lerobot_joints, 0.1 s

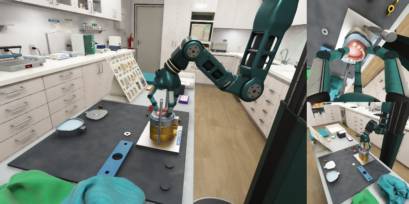R joints -26 -1 129 -16 -90 -162, 382 111 1019, 0 -2 -100, -100 -3 0, 51, tips 0 -33 152, 29 17 152, -29 17 152. Torso joints 826. Base. Camera 253 690 1287, 27 -89 -38, -95 -31 5
{"j1.pos": -26.0, "j2.pos": -1.2, "j3.pos": 128.5, "j4.pos": -15.9, "j5.pos": -90.1, "j6.pos": -161.5, "grip.pos": 34, "thumb_x.pos": 0.0, "thumb_y.pos": -33.1, "thumb_z.pos": 151.8, "index_x.pos": 29.4, "index_y.pos": 17.0, "index_z.pos": 152.2, "middle_x.pos": -29.2, "middle_y.pos": 16.9, "middle_z.pos": 151.9, "t1.pos": 826.2, "forward.pos": 0.0, "left.pos": 0.0, "turn_left.pos": 0.0}

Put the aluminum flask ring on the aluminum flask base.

{"j1.pos": -25.8, "j2.pos": -0.9, "j3.pos": 128.9, "j4.pos": -15.7, "j5.pos": -90.6, "j6.pos": -162.0, "grip.pos": 35, "thumb_x.pos": 0.0, "thumb_y.pos": -34.3, "thumb_z.pos": 152.3, "index_x.pos": 29.1, "index_y.pos": 16.7, "index_z.pos": 152.3, "middle_x.pos": -29.7, "middle_y.pos": 17.0, "middle_z.pos": 151.8, "t1.pos": 826.2, "forward.pos": 0.0, "left.pos": 0.0, "turn_left.pos": 0.0}
